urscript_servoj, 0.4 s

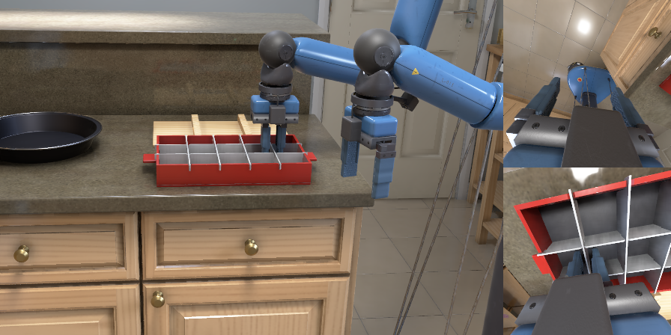R joints -5 8 97 0 -105 -71, 482 -183 35, 0 0 -100, 97 -25 0, 20. L joints -14 5 109 0 -115 14, 444 124 86, 0 0 -100, 0 -100 0, 94. Torso joints 819. Base. Camera 1043 1051 507, -36 -86 -35, -93 37 3
servoj([-0.0824, 0.1363, 1.6884, -0.0016, -1.8245, -1.2351]) # right
rq_move(201) # right
servoj([-0.2473, 0.0939, 1.9047, 0.0000, -1.9987, 0.2472]) # left
rq_move(0) # left
set_torso([0.819])
set_base([0.000, 0.000, 0.0000])

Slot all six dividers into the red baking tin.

servoj([-0.0825, 0.1409, 1.7166, -0.0016, -1.8570, -1.2350]) # right
set_base([0.000, 0.000, 0.0001])
